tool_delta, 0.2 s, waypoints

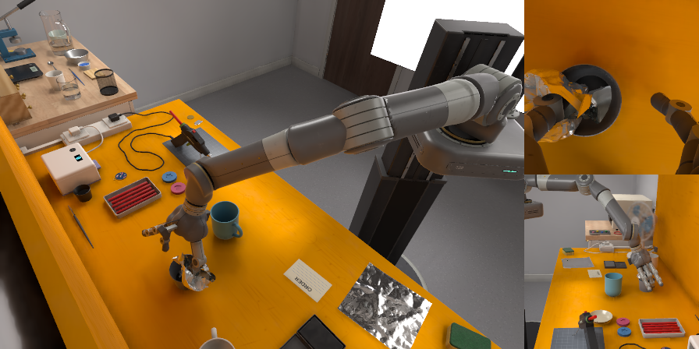R -203 815 512, -30 91 -27, -72 -3 69, 95, tips 0 -60 176, 30 123 159, 0 58 178, -30 116 164. Camera 889, 3 68 73, 100 -5 0

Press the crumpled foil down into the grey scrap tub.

R499503504499498499501t500500500i500502498m500500500r500505495
